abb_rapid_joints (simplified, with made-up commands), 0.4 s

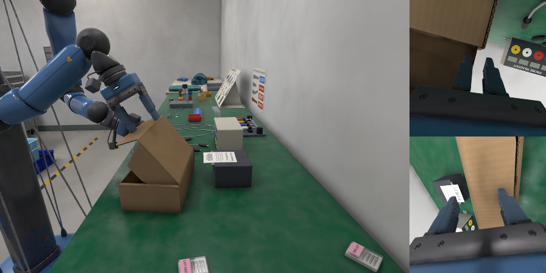R joints -29 17 111 -6 -100 -79, 540 14 208, 45 13 -88, -85 -24 -47, 67. L joints -27 -19 111 -54 -42 66, 491 144 107, 91 15 -38, -20 98 -9, 22. Torso joints 713. Base. Camera 912 -492 381, -34 88 -34, 94 35 -1
T_ROB_R: MoveAbsJ [-29.2,16.7,111.0,-6.3,-100.3,-79.3], v10, fine, tool0;
T_ROB_R: g_MoveTo 67.1;
T_ROB_L: MoveAbsJ [-26.6,-19.4,110.6,-53.6,-42.2,66.3], v10, fine, tool0;
T_ROB_L: g_MoveTo 21.9;
Set_torso [713.0];
Set_base [0.0,0.0,0.0];

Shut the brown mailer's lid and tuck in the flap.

T_ROB_R: MoveAbsJ [-28.9,16.9,107.8,-6.0,-99.4,-78.8], v40, fine, tool0;
T_ROB_R: g_MoveTo 67.2;
T_ROB_L: MoveAbsJ [-11.8,-16.6,115.4,-13.1,-46.5,33.6], v500, fine, tool0;
T_ROB_L: g_MoveTo 20.2;
Set_base [-0.1,-0.1,0.0];
